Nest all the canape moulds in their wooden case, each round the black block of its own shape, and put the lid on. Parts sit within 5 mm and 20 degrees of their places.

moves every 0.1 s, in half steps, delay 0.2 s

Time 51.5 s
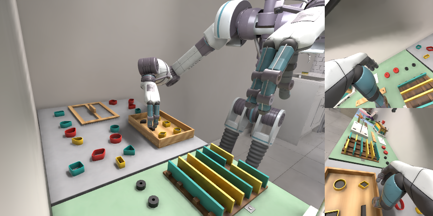C520 R492580431501600500502500400052t521522653i534594655m509594654e517553562 L558519338501600500577499563119t522514652i530370654m506370654e684505332

R451500429498538502500
R453504428500538502500
R453510428501536504500e509528416
R455518430499536504500
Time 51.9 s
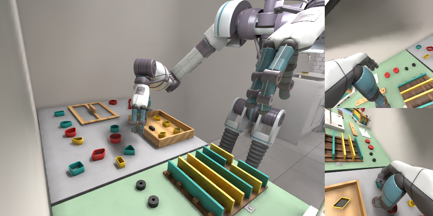C520 R483580418501600500479500402052t521522653i534594655m509594654e517557549 L558519338501600500577499563119t522514652i530370654m506370654e684505332

R466530447498530502500
R479536471498520502500
R493534491500510502500
R500520500500504502500
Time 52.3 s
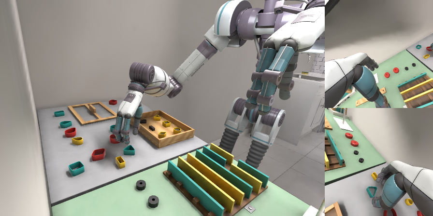C520 R474584404501600500456500410052t521522653i534594655m509594654e519562533 L558519338501600500577499563119t522514652i530370654m506370654e684506332

R500506500
hold
hold
hold
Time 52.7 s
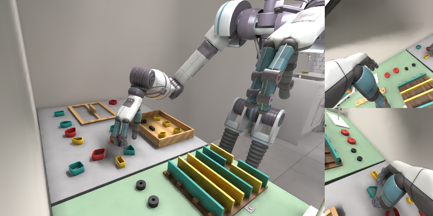C520 R474588404500600500454500411052t521522653i534594655m509594654e521564531 L558519338501600500577499563119t522514652i530370654m506370654e684506332

hold
R500516500
R500530498t500503500i500498500m500499500
R502536500t500506500i500495500m500495500
R500530500i500495500m500492500
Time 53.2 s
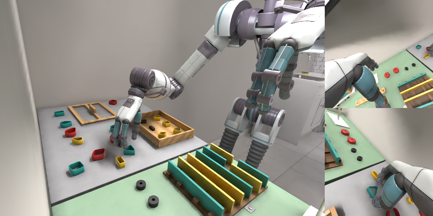C520 R474590404500600500454500411052t521522653i534594655m509594654e522564531 L558519338501600500577499563119t522514652i530370654m506370654e684506332

R500522500t500505500i500495500m500495500
R500512500t500503500i500495500m500495500
R500504500t500503500i500496500m500496500
Rt500503500i500497500
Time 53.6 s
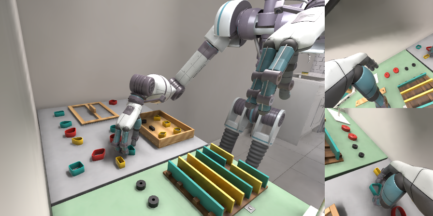C520 R474596404500600500454500411040t521527653i534589655m509588654e523565532 L558519338501600500577499563119t522514652i530370654m506370654e684506332

Rt500502500i500499500m499500500
Rt501506499i499498499m499500499
Rt501509498i499496499m500498499
Rt501506499i499497499m500498499
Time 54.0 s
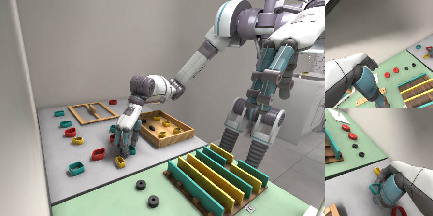C520 R474596404500600500454500411036t521529653i534586655m509586654e524566532 L558519338501600500577499563119t522514652i530370654m506370654e684506332

R500496500i500496500m500498500
R500474500i500495499
R501450504m500498500
R506432525500498500500t501506499m500497499
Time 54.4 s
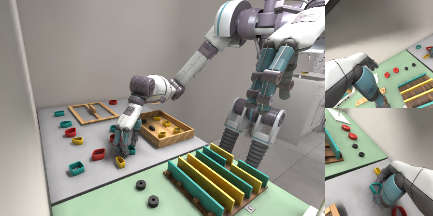C520 R474594404500600500454500411035t521530653i534586655m509585654e523565532 L558519338501600500577499563119t522514652i530370654m506370654e684506332

R516432552
R527450581i499495499m500498500
R531474598502498500500t501507499
R535492608t501508499i499494499
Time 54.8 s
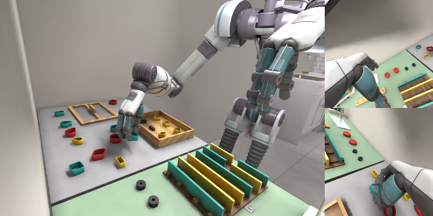C520 R476582411500600499454499411034t521530653i534585655m509583654e521563536 L558519338501600500577499563119t522514652i530370654m506370654e684506332

R535500608500498498500t501509498m500498499
R535502608500498498500i499493499
R533502608t501507499i499494499
R535502608502498498500t501506499m500499500
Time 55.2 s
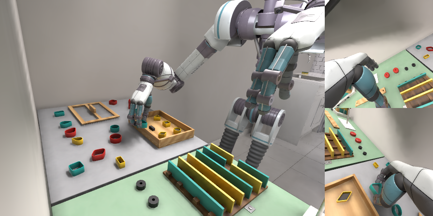C520 R483580434499600499456499410033t521531653i534586655m509583654e525560559 L558519338500600500577499563119t522514652i530370654m506370654e684506332

R535504608502496498500
R533502608t501506499i499495499e544446615
R532502606t501505499
R534504600502498500500
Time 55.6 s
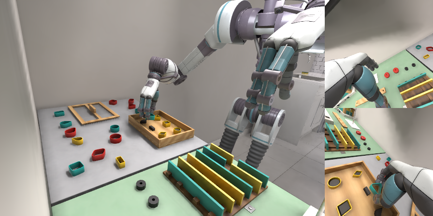C520 R491579460499600499458499409033t521531653i534585655m509583654e534549591 L558519338500600500577499563119t522514652i530370654m506370654e684505332

R530506592t501504499m501500500e562452586
R523512573i499496499e564474559
R516518552i499495499e548482539
R508516527e523488521
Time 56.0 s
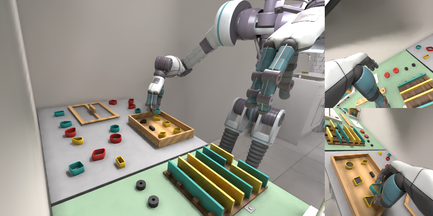C520 R497581479499600499458499409034t521530653i534585655m509583654e547539609 L558519339500600500577499563119t522514652i530370654m506370654e684505332

R501512508t502506499m500499500e507498505
R498508498e498502498
Re498502498
hold
